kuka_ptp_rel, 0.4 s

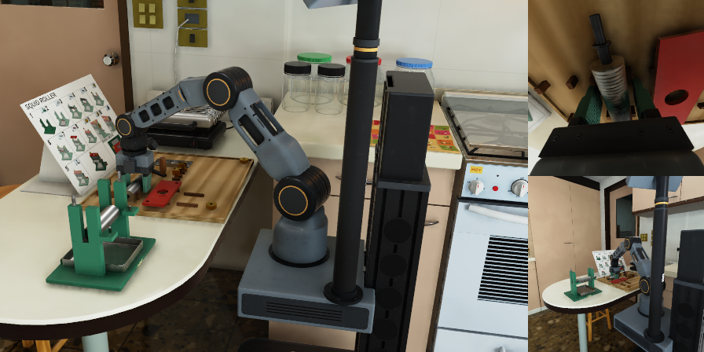R joints 17 36 85 0 60 -108, 557 -153 790, 0 0 -100, -100 -2 0, 50. Torso joints 320. Base. Camera -53 1248 1436, 15 -91 -38, -98 -18 2

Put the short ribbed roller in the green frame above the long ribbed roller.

GRIP(5.1)
